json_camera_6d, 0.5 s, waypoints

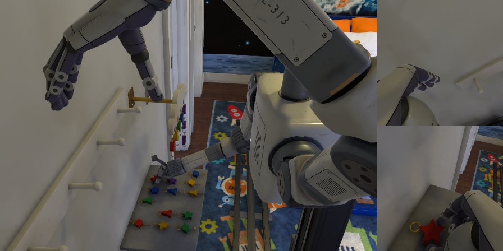R -151 256 1658, -50 71 50, 9 -53 84, 20, tips 15 22 124, 15 70 126, 6 43 74, -10 40 66, -21 39 59. L -101 -42 440, 0 84 54, 100 0 0, 96, tips 15 12 123, 21 -106 124, 4 -106 125, -13 -107 122, -28 -104 102. Base. Camera 1120, 0 -85 -53
{"right": {"position": [-0.151, 0.256, 1.658], "rotation": [-0.862, -0.467, -0.200, 0.092, -0.531, 0.843], "gripper": 0.020, "thumb": [0.015, 0.022, 0.124], "index": [0.015, 0.070, 0.126], "middle": [0.006, 0.043, 0.074], "ring": [-0.010, 0.040, 0.066], "little": [-0.021, 0.039, 0.059]}, "left": {"position": [-0.101, -0.042, 0.440], "rotation": [0.005, -0.535, 0.845, 1.000, 0.002, -0.005], "gripper": 0.096, "thumb": [0.015, 0.012, 0.123], "index": [0.021, -0.106, 0.124], "middle": [0.004, -0.106, 0.125], "ring": [-0.013, -0.107, 0.122], "little": [-0.028, -0.104, 0.102]}, "base": [0.000, 0.000, 0.000]}

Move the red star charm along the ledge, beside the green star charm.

{"right": {"position": [-0.151, 0.257, 1.659], "rotation": [-0.861, -0.468, -0.199, 0.094, -0.532, 0.842], "gripper": 0.009, "thumb": [0.015, 0.028, 0.124], "index": [0.016, 0.058, 0.126], "middle": [0.006, 0.044, 0.074], "ring": [-0.010, 0.040, 0.066], "little": [-0.021, 0.039, 0.059]}, "left": {"position": [-0.100, -0.042, 0.440], "rotation": [0.005, -0.535, 0.845, 1.000, 0.002, -0.005], "gripper": 0.096, "thumb": [0.015, 0.012, 0.123], "index": [0.021, -0.106, 0.124], "middle": [0.004, -0.106, 0.125], "ring": [-0.013, -0.107, 0.122], "little": [-0.028, -0.104, 0.102]}, "base": [0.000, 0.000, 0.000]}
